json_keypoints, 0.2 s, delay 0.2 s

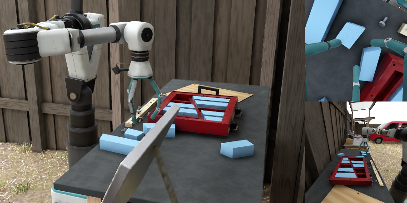R 422 -299 88, 0 1 -100, 8 100 1, 71, tips 0 -43 199, 36 21 199, -36 21 199. Base. Camera 883 -1421 521, -33 90 -30, 94 35 0
{"arm": {"points": [422.3, -299.4, 208.4, 418.3, -344.1, 88.2, 425.9, -253.4, 88.7], "thumb": [0.0, -42.5, 199.1], "index": [35.8, 21.2, 199.2], "middle": [-35.9, 21.1, 199.3]}, "base": [0.0, 0.0, 0.000]}

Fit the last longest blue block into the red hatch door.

{"arm": {"points": [399.2, -392.8, 196.8, 393.8, -438.6, 76.9, 403.9, -347.6, 76.6], "thumb": [0.0, -42.6, 199.0], "index": [35.6, 21.5, 199.2], "middle": [-36.3, 21.4, 199.3]}, "base": [0.0, -0.1, 0.000]}
